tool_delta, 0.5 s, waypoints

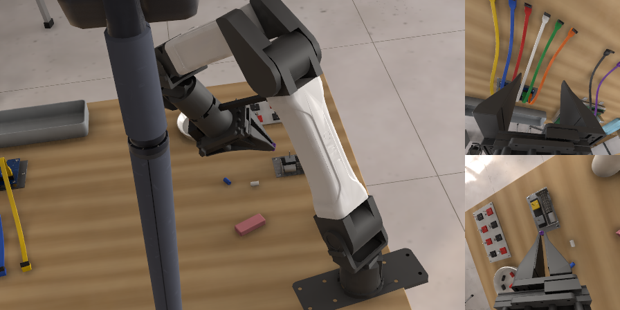R -5 873 1043, 50 86 12, -5 17 -98, 7. L -550 812 903, -4 100 -1, -96 -4 -27, 75. Camera 925, -5 65 76, 100 8 0

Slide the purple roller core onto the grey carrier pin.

R512488514492518480493
